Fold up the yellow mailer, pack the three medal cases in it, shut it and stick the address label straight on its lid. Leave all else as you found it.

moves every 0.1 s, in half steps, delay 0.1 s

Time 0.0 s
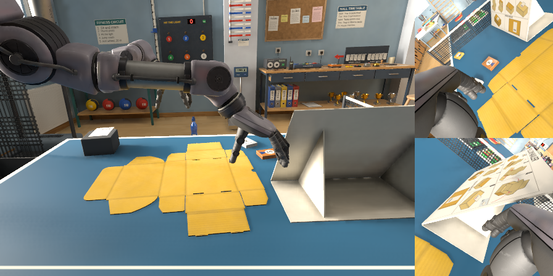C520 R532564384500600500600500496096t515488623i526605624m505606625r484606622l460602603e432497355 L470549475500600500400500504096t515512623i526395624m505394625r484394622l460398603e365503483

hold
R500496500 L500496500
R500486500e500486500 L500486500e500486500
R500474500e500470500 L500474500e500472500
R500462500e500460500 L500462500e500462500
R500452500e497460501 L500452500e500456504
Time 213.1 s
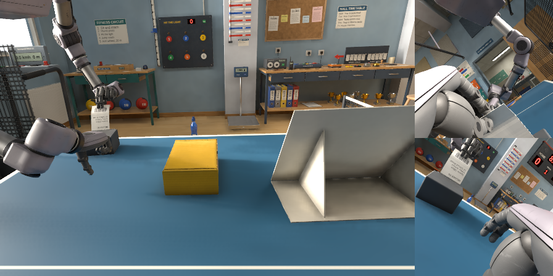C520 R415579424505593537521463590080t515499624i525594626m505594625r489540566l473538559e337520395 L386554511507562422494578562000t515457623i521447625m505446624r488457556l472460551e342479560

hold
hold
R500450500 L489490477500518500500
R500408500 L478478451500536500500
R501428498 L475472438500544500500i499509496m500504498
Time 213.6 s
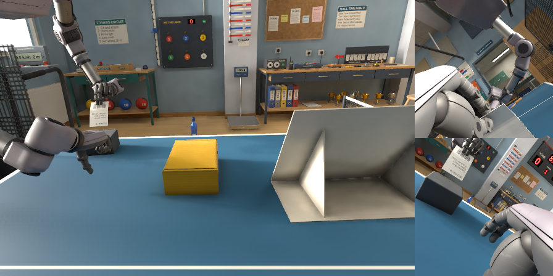C520 R414575425505593537521463590080t515499624i525594626m505594625r489540566l473538559e336520395 L385551510504562421497579562000t515457623i521447625m505446624r488457556l472460551e342477561

R500474500 L475474440500542500500
L484484465500526500500
hold
hold
L500500500
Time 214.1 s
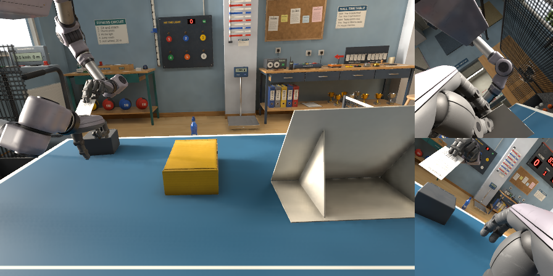C520 R415566424505593537521463590080t515499624i525594626m505594625r489540566l473538559e334519396 L379546499482562424514578560000t515457623i521447625m505446624r488457556l472460551e344478561

hold
hold
hold
L499500497
hold
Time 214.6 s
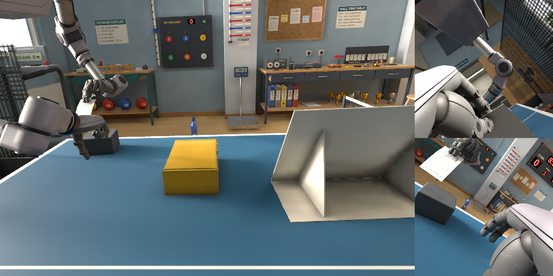C520 R415566424505593537521463590080t515499624i525594626m505594625r489540566l473538559e335519396 L379546499482562423514579560000t515457623i521447625m505446624r488457556l472460551e344479561

hold
hold
hold
B503502495
B507505487
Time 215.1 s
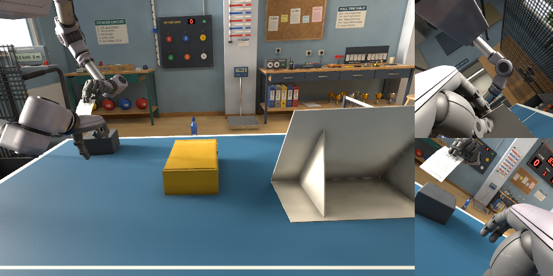C520 R415566424505593537521463590080t515499624i525594626m505594625r489540566l473538559e335519396 L379546498482562423514579560000t515457623i521447625m505446624r488457556l472460551e344479561

B512509477
L503498502500502500500 B517513469
B522517459
L504500500 B526520451
B530522444
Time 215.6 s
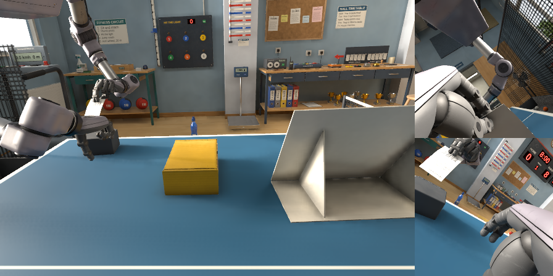C520 R420566422509593537529463588080t515499624i525594626m505594625r489540566l473538559e338519401 L392546499475562425520579558000t515457623i521447625m505446624r488457556l472460551e363479564

B534524437
B538527430
B540528427
B542529423
Lt502492497m500505498 B544530419
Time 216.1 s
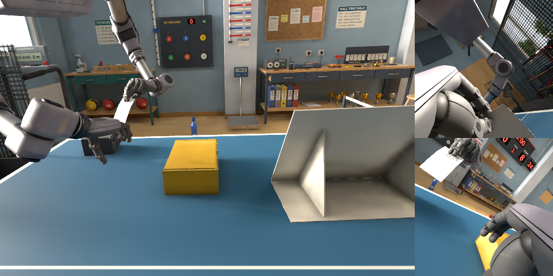C520 R435566413517593534549462578080t515499624i525594626m505594625r489540566l473538559e350519412 L426546494458562434533579552000t515457623i521447625m505446624r488457556l472460551e413479565

B545531417
B545531418
B545532417
B544531418
R500500500 B542529422
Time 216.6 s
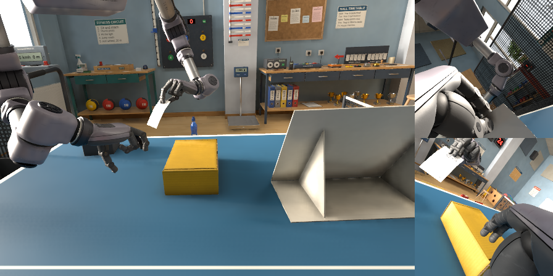C520 R450566397526593527571463560080t515499624i525594626m505594625r489540566l473538559e369519421 L465546477440562450547579540000t515458623i521447625m505446624r488457556l472460551e475479548

B540528427
B537526432
B534525436
B531523442
B527520449
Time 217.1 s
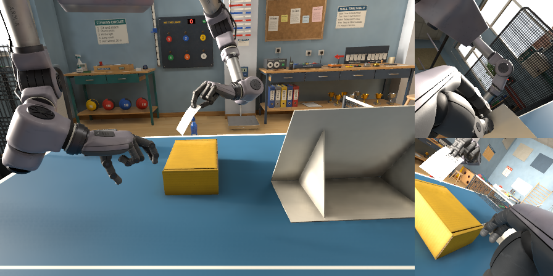C520 R458566379533593519584462539080t515499624i525594626m505594625r489540566l473538559e386519425 L495546452428562468556579525000t515458623i521447625m505446624r488457556l472460551e523479518

B523516458
B518513466
B513510475
B508507484
hold
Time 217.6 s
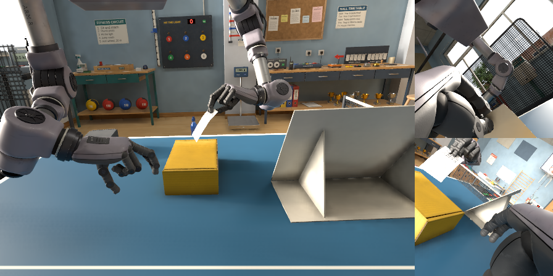C520 R460566368535593514589463526080t515499624i525594626m505594625r489540566l473538559e396519425 L508546435424562479559579517000t515458623i521447625m505446624r488457556l472460551e545479497

hold
hold
hold
hold
hold
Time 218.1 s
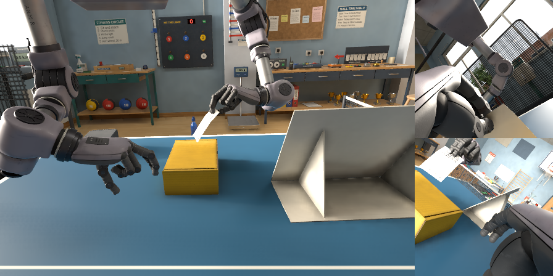C520 R460566368535593513589463525080t515499624i525594626m505594625r489540566l473538559e397519425 L508546435424562479560579516000t515458623i521447625m505446624r488457556l472460551e546479495

hold
L472510499500516500500
L443518498500534500500
L427522493500540500500
L433520494500540500500
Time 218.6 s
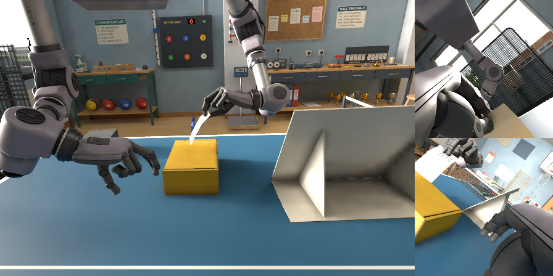C520 R460566368535593513589463525080t515499624i525594626m505594625r489540566l473538559e397519425 L500549435422562491561579507000t515458623i521447625m505446624r488457556l472460551e542485493

L461512499502526501500
hold
hold
L500500500
L498502499
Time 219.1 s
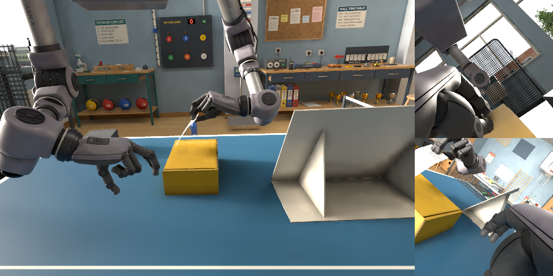C520 R461566368535593513589463525080t515499624i525594626m505594625r489540566l473538559e397519425 L493551435421561503561579498000t515458623i521447625m505446624r488457556l472460551e535494489

L498510499500498500500
L500520500501496498500
L502524501503496499500
L502522501
L500514500500498500500
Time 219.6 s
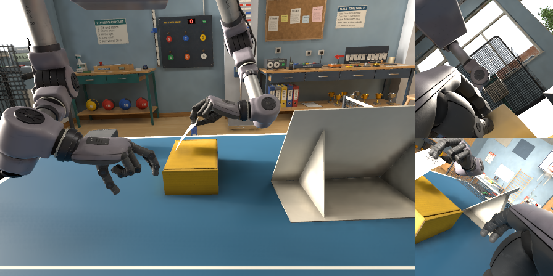C520 R460566368535593513589463525080t515499624i525594626m505594625r489540566l473538559e397519425 L493555435421561502561579500000t515458623i521447625m505446624r488457556l472460551e533495488

hold
hold
hold
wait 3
L502500501
hold
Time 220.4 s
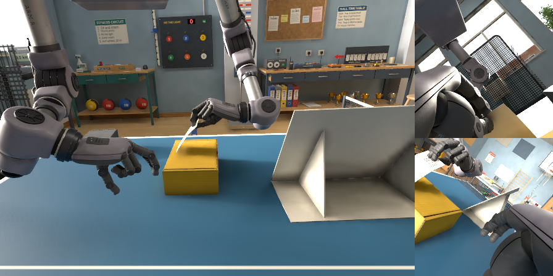C520 R461566368535593513589463525080t515499624i525594626m505594625r489540566l473538559e397519425 L493556435421562501562579500000t515458623i521447625m505446624r488457556l472460551e532496487

hold
hold
L497506501
L496514502
L507520500
L520524498
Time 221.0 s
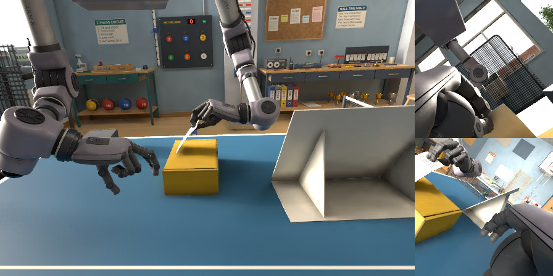C520 R461566368535593513589463525080t515499624i525594626m505594625r489540566l473538559e397519425 L493558435421562501562579500000t515458623i521447625m505446624r488457556l472460551e532497487

L527528498
L526530499
L522532499
L519534500
L515536498
